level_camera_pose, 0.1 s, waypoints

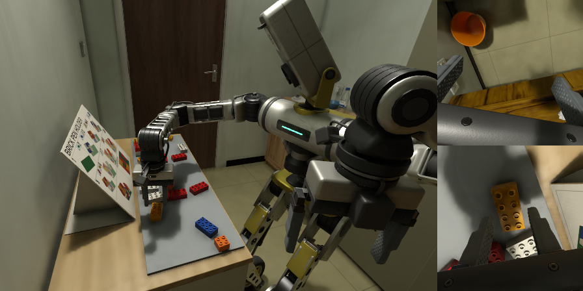R -163 475 566, 0 100 0, -99 0 -15, 43. L 177 256 228, 0 100 0, 100 0 -10, 110. Base. Camera 1331, 3 43 90, 100 -6 0
R459619392500600500401500485043 L544564307500600500600500490110 B500500500

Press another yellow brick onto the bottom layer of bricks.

R459619391500600500401500485043 L544564307500600500599500490110
